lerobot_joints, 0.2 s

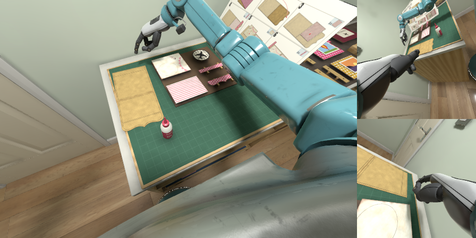R joints 81 17 -34 49 72 -75 -47, 704 -144 79, 6 12 -99, 49 86 14, 0, tips 33 77 96, 29 111 121, 5 41 64. L joints 78 100 -45 126 122 -69 -27, 380 340 196, 0 0 -100, -58 82 0, 0, tips 64 -96 80, 23 -80 105, 5 -84 111. Torso joints 193. Base. Camera 180 -28 428, 46 -21 -86, -41 -91 0
{"right_j1.pos": 81.0, "right_j2.pos": 16.6, "right_j3.pos": -34.4, "right_j4.pos": 49.0, "right_j5.pos": 72.3, "right_j6.pos": -75.4, "right_j7.pos": -46.6, "right_grip.pos": 0, "right_thumb_x.pos": 32.8, "right_thumb_y.pos": 76.8, "right_thumb_z.pos": 95.7, "right_index_x.pos": 28.7, "right_index_y.pos": 110.6, "right_index_z.pos": 121.3, "right_middle_x.pos": 5.4, "right_middle_y.pos": 40.5, "right_middle_z.pos": 64.4, "left_j1.pos": 77.7, "left_j2.pos": 100.3, "left_j3.pos": -45.5, "left_j4.pos": 125.8, "left_j5.pos": 121.6, "left_j6.pos": -69.1, "left_j7.pos": -27.1, "left_grip.pos": 0, "left_thumb_x.pos": 64.4, "left_thumb_y.pos": -95.7, "left_thumb_z.pos": 79.7, "left_index_x.pos": 23.0, "left_index_y.pos": -80.4, "left_index_z.pos": 105.1, "left_middle_x.pos": 4.8, "left_middle_y.pos": -84.1, "left_middle_z.pos": 111.2, "t1.pos": 192.8, "forward.pos": 0.0, "left.pos": 0.0, "turn_left.pos": 0.0}

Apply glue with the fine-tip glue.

{"right_j1.pos": 81.0, "right_j2.pos": 16.5, "right_j3.pos": -34.4, "right_j4.pos": 49.0, "right_j5.pos": 72.3, "right_j6.pos": -75.4, "right_j7.pos": -46.6, "right_grip.pos": 58, "right_thumb_x.pos": 24.8, "right_thumb_y.pos": 0.8, "right_thumb_z.pos": 125.7, "right_index_x.pos": 22.7, "right_index_y.pos": 125.6, "right_index_z.pos": 110.3, "right_middle_x.pos": 4.4, "right_middle_y.pos": 74.5, "right_middle_z.pos": 111.4, "left_j1.pos": 77.6, "left_j2.pos": 100.3, "left_j3.pos": -45.5, "left_j4.pos": 125.8, "left_j5.pos": 121.6, "left_j6.pos": -69.1, "left_j7.pos": -27.1, "left_grip.pos": 0, "left_thumb_x.pos": 64.5, "left_thumb_y.pos": -95.5, "left_thumb_z.pos": 79.8, "left_index_x.pos": 23.1, "left_index_y.pos": -80.3, "left_index_z.pos": 105.0, "left_middle_x.pos": 4.8, "left_middle_y.pos": -83.9, "left_middle_z.pos": 111.2, "t1.pos": 192.8, "forward.pos": 0.0, "left.pos": 0.0, "turn_left.pos": 0.0}
